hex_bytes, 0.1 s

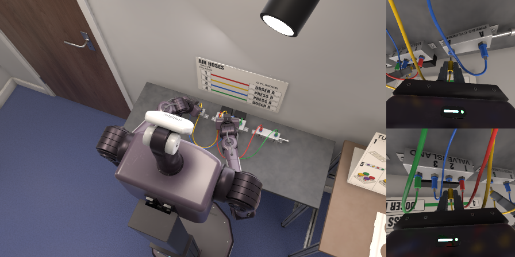R 75 1543 781, 2 68 74, -100 0 2, 13. L -63 1542 840, 42 81 40, -68 0 73, 13. Base. Camera 1642, -6 90 42, 100 6 0

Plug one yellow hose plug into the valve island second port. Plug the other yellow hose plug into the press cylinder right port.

81E7E9827800800800FFF82980182E80C81A7F5FFF800800800
